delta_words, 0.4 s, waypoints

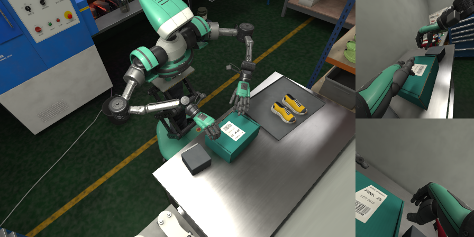R 94 993 639, 37 84 -40, 57 -54 -61, 27, tips 14 20 126, 20 62 126, 4 61 125, -12 62 121, -28 63 109. L 216 1020 847, -31 93 -21, 7 25 97, 6, tips 55 -104 74, 18 -97 127, 4 -153 102, -18 -144 98, -40 -123 85. Base. Camera 2065, -8 79 60, 100 10 0

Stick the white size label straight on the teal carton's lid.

R left 22 up 22 near 18 tipaway 0 close 12t501512498i500499500r500499500l500500500 L right 32 up 16 away 28 tipaway 1 cw 1 tipleft 1 open 1t500500500i502499500m500500500r500500500l500501500 B501501500
